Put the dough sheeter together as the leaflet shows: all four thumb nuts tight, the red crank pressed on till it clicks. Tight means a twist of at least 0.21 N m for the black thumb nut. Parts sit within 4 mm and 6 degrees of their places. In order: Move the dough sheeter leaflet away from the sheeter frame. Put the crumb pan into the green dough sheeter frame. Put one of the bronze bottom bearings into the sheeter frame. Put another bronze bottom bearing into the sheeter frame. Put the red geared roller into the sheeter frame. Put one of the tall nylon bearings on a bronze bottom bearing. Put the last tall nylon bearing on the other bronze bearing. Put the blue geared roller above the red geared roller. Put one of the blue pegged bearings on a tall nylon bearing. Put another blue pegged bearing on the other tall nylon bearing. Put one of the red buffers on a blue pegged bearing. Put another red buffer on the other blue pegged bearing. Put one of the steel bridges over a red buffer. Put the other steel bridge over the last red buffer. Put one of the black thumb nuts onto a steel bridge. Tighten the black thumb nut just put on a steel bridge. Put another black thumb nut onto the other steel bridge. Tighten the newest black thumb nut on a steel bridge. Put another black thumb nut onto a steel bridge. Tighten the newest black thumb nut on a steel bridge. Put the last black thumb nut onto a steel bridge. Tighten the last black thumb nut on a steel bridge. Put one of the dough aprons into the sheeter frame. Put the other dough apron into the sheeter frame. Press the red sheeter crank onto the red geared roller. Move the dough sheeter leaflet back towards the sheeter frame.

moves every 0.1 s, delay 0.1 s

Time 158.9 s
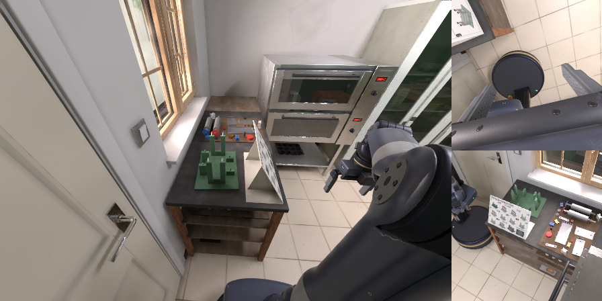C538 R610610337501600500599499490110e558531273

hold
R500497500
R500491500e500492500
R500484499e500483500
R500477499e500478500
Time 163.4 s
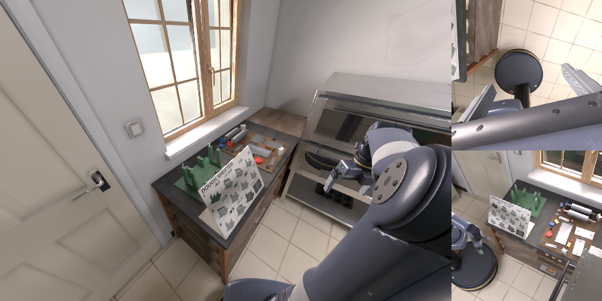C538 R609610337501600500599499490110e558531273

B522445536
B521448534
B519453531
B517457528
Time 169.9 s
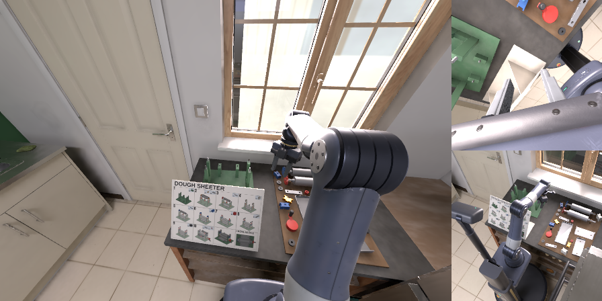C538 R555619369488597479561491421047e551540301

R438508509490521496500
R437508505490521494500
R437507501490520493500
R437507497490520491500
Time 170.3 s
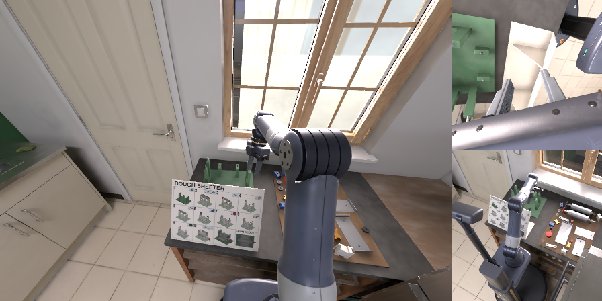C538 R527623372489594468532473409047e541545309

R438507493490519490500
R441507490491518490500
R448506488492516490500
R459505488494513491500
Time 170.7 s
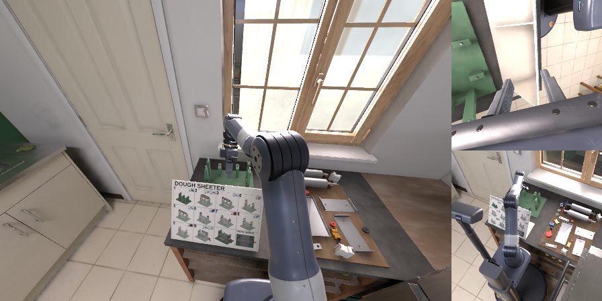C538 R502626369494591458502458409047e529551315

R472503491496509494500
R485501494498505497500
R495500497499502499500
hold
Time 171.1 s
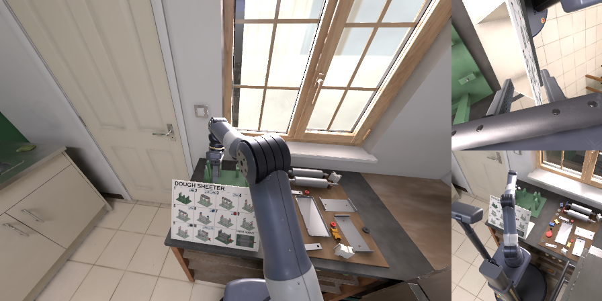C538 R493627366496589455491455411047e524553316

R501499499
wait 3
R502498498
hold
hold
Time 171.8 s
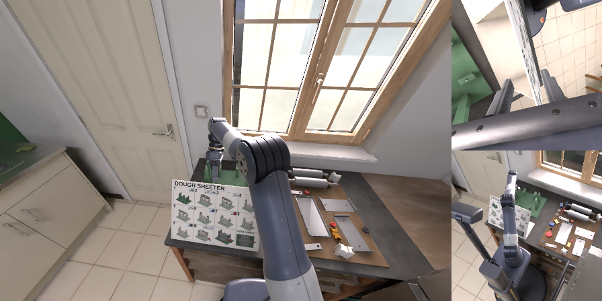C538 R493627366495589455491455411047e524553316

R502500499
hold
hold
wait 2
R502501498
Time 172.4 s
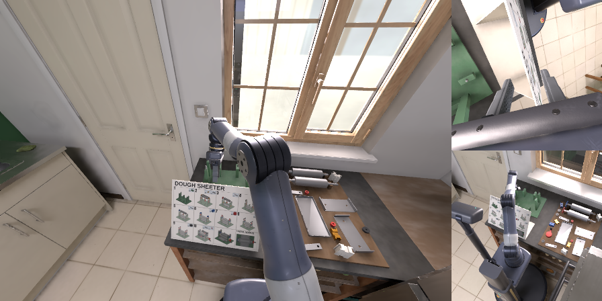C538 R494627366495589455491455411047e524553316

R503504496500501500500
R504507493
R505511492500502500500
R505513491
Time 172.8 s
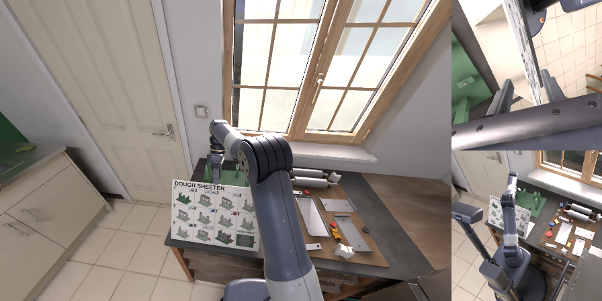C538 R495631364495589455489454412047e525552315

R503514491
R501513491
R501511492500501500500
R501508494
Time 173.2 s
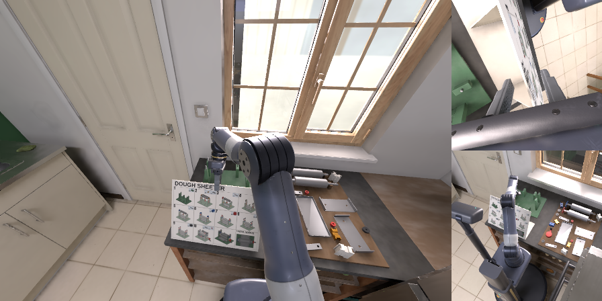C538 R495637360494589455488454412047e525551314

R501505496
hold
hold
hold
R501499499500500500460
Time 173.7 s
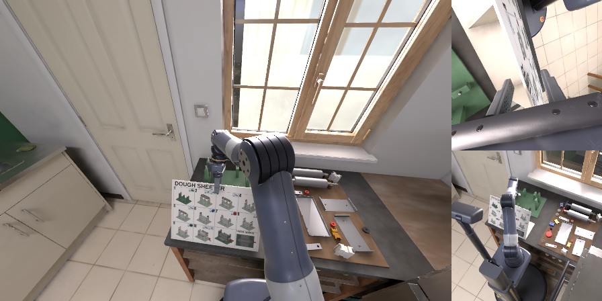C538 R495638360494589455488454412047e525551314

R501499499500500500460
R501499499500500500460
R501499499500500500467
hold
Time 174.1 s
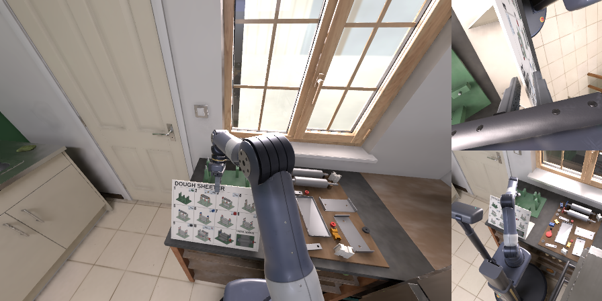C538 R495638360494589455488454412015e525551314

hold
hold
hold
R501500500502500500500
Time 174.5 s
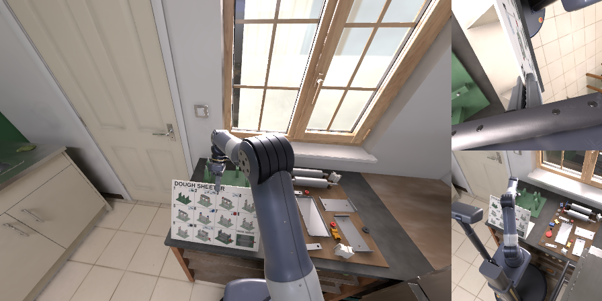C538 R495638360494588453488453413003e525552315

hold
R501498500
R501495500
R500490496
R499485488
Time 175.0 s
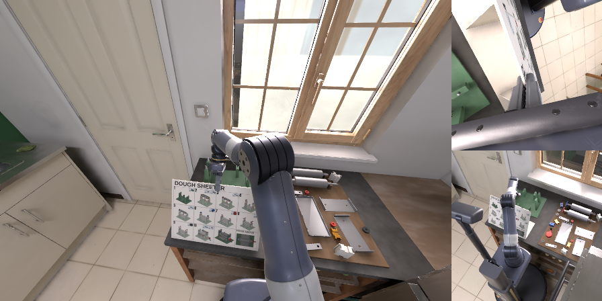C538 R495637360494589455488454412003e525550313

R497484478
R496488469
R497494466
R498501471
